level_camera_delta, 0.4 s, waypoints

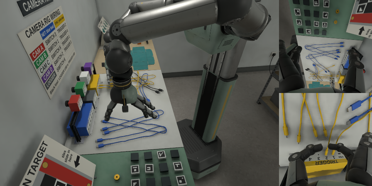R -271 716 1109, -8 98 -20, 29 -17 -94, 12, tips 0 -16 129, 23 99 133, 0 14 130, -23 102 129. L -73 458 441, -1 100 0, -100 -1 -6, 126, tips 0 76 145, 23 -102 129, 0 -74 147, -23 -102 129. Base. Camera 791, -3 62 78, 100 5 0

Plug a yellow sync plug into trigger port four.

R517511520511480500501t500500500i500504496m500499500r500500500 L501499501500500500500t500500500i500500501r500500501 B500500500
